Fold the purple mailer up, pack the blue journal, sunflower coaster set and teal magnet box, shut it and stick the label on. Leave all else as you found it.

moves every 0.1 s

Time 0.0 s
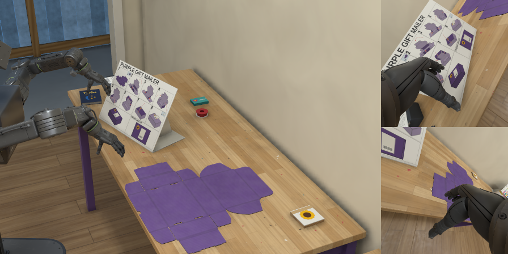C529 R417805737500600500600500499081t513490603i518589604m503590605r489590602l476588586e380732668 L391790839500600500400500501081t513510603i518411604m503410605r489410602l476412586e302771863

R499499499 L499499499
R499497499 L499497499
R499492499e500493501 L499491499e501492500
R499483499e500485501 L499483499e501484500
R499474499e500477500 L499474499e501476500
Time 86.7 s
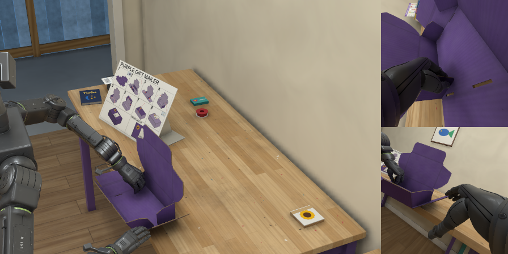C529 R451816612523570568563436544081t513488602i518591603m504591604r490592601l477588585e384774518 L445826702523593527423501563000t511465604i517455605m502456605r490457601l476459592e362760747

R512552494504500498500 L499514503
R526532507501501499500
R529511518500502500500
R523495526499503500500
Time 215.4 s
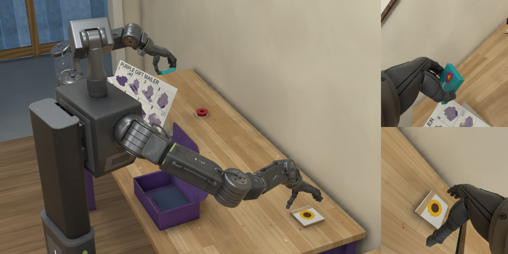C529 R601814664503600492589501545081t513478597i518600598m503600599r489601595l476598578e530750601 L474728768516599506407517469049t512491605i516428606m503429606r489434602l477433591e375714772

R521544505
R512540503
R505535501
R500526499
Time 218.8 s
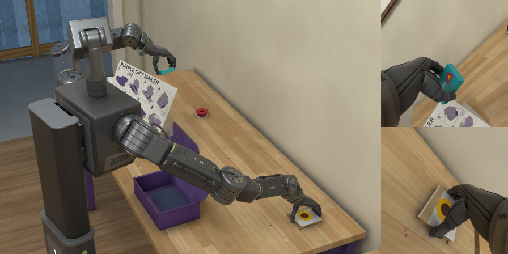C529 R603829664504600492590500544081t512491603i518591602m503592603r490592600l476588586e527756612 L473728768516598505407517469049t512491605i517429605m504430606r490434602l477433591e375714772

R500504499i499490504m500490503
R500499499i499489503
R499494498500500500500t501521502i499487503m500489502e503495494
R499488498t501521502i500486503m501489502r500498501l499501499
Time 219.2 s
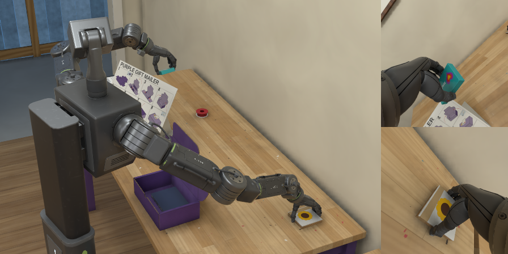C529 R603828664504600492590500544081t512493603i517591602m503591604r489592600l477584588e528756612 L474728768516599505407517469049t512491605i517429605m504430606r490434602l477433591e375714772

R499483498
R498479499
R498480499
R498485499
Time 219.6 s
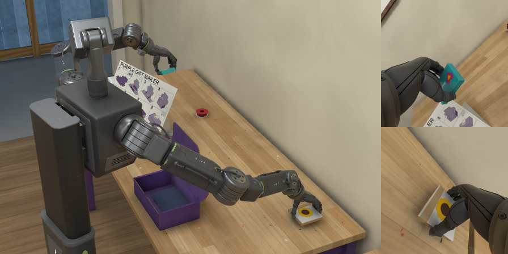C529 R603823664504600492590500544081t513492603i518590602m503590605r490591601l477583588e529754608 L474728768516599506407517469049t512491605i517429605m504430606r490434602l477433591e375714772

R499491500t500523502r500498501
hold
hold
R499498499r500496501
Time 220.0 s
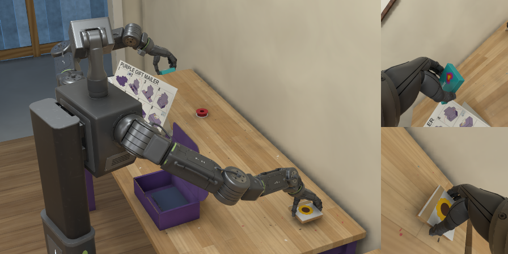C529 R603821664504600492590500544081t513493603i518591602m503591605r490591601l477583588e529753607 L474728768516599505407517469049t512491605i517429605m504430606r490434602l477433591e375714772

hold
hold
hold
hold
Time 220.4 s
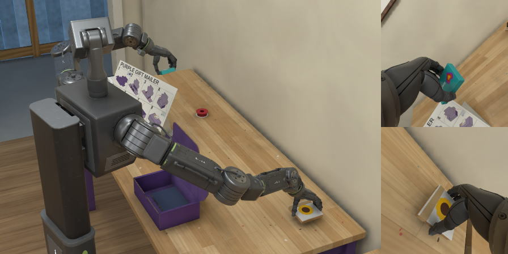C529 R603821664504600492590500544081t514493604i518591602m503591604r489591601l477583588e529753607 L474728768516599506407517469049t512491605i517429605m504430606r490434602l477433591e375714772

Rt498522501i500485504m500490501r501496501
L498499499
hold
Rt497521501i500484504
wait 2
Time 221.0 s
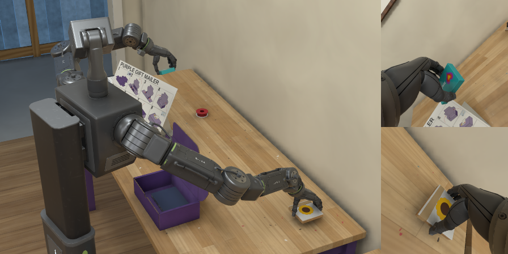C529 R603821664504600492590500544081t513493604i518592602m503592604r490592601l477584588e529753607 L474728768516599506407517469049t512491605i517429605m504430606r490434602l477433591e375714772

R499486500
R498474500
R496463499500499500500
R492460499501498500500
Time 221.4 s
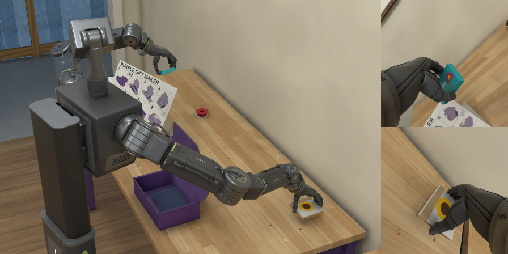C529 R603817664504600492590500544081t513494604i518592602m503592604r490592601l477584588e530751604 L474728768516599505407517469049t512491605i517429605m504430606r490434602l477433591e375714772

R486459499501496500500t496520501i500483504 Lt501470493r500502501
R480460500502494500500
R473461500502492500500
R467461500503490500500
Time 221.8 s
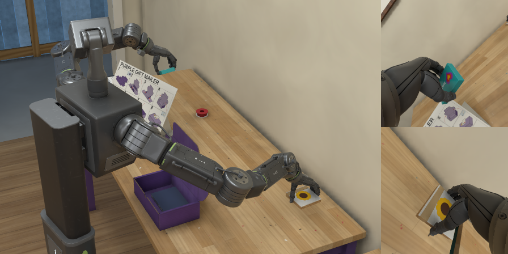C529 R598804664505600494588499548081t512493604i518592602m503592604r490592601l477584588e530746596 L474728768516599505407517469049t513491605i517429605m504430606r490434603l477433591e375714772

R460462501504487500500e495479465 Lr500503500
R455463501504485500500
R448464501505483500500
R442465501505482500500t499520501r500494502
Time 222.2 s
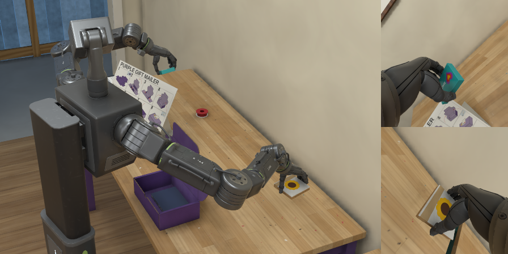C529 R586792664506600499580496560081t511493604i518592602m503592604r490592601l477584588e528740585 L474728768516599505407517469049t513491605i517429605m504429606r490434603l477433591e375714772

R436466501506480500500
R435469501506480500500
R449477501504484501500
hold
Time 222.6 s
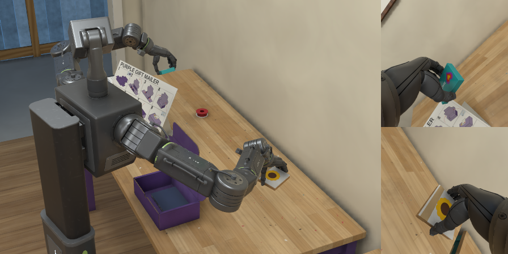C529 R567783664507600505567491574081t512493604i518592602m503592604r490592601l477584588e524733574 L474728768516599505407517469049t513491605i517429605m504429606r490434603l477433591e375714772

R485494500501495501500
L500500500
R498499500
hold
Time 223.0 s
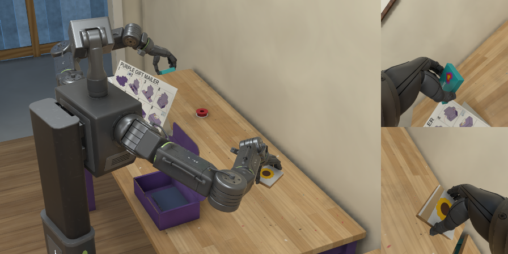C529 R564782665506600506563491577081t512493604i518592602m503592604r490592601l477584588e524732572 L474728768516599505407517469049t513491605i517429605m504429606r490434603l477433591e375714772

R499499499
Rt500520501i499482504m499489501r501493502 Lt502470494i499511499r500504500
B497501499
B489502495
B476505489
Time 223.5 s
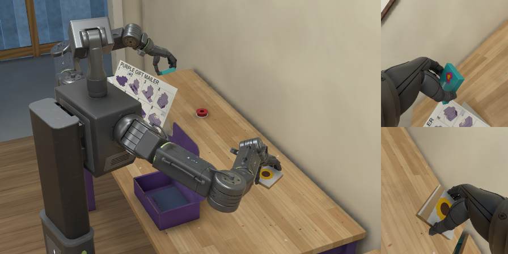C529 R564782664505600506564492577081t513493604i518592602m503592604r490592601l477584588e522731571 L474728768516599505406517469049t514491605i517428605m504430606r489434603l477433591e374714771

Lt500470493r500502500 B464508483
B453511477
Rt497520501m500490501 B444513474
B438515471
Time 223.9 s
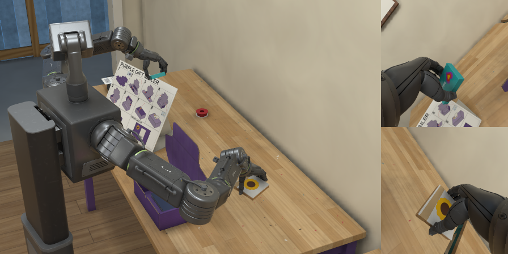C529 R546782645506600506568491572081t514493604i518592602m503592604r490591601l477584588e499731556 L463728754517599505405517475049t514491605i517428605m504430606r489434603l477433591e364714765

Lt499471493 B436516470
B436516469
B439515471
B444513473
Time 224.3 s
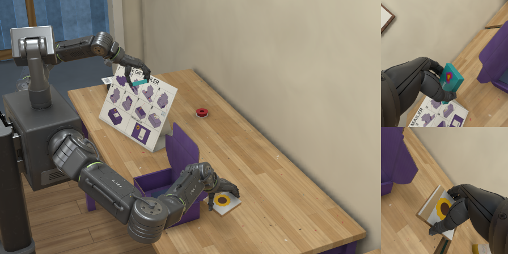C529 R520782623507600506574491566081t513493604i518592602m503592604r490591601l477584588e467732538 L447728739517599503403517484049t514491605i517428605m504430606r489434603l477433591e350714758

Rt496520501 B451511477
Lt498471493i500511499 B461509481
B473507487
B486504493
